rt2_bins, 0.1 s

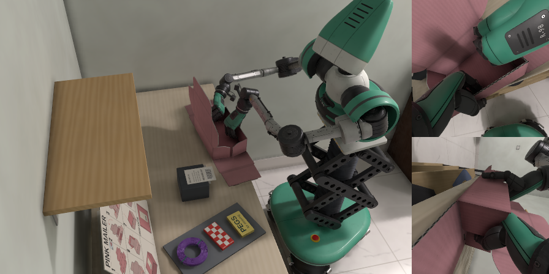R 570 -242 39, 82 21 -53, -22 98 4, 0, tips 17 40 124, 22 54 126, 4 52 125, -12 52 121, -27 50 109. L 451 -158 18, -26 -5 -97, -95 -17 26, 1, tips 15 -37 123, 21 -52 123, 5 -54 123, -12 -55 121, -28 -56 110. Base. Camera 884 1207 1285, -16 -72 -67, -98 21 0

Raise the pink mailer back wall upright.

0 128 128 128 128 128 128 255 128 128 128 128 128 128 128 128 128 128 128 128 128 128 128 127 128 130 129 122 127 244 128 129 128 128 127 128 128 127 128 128 126 128 128 128 128 128 128 128
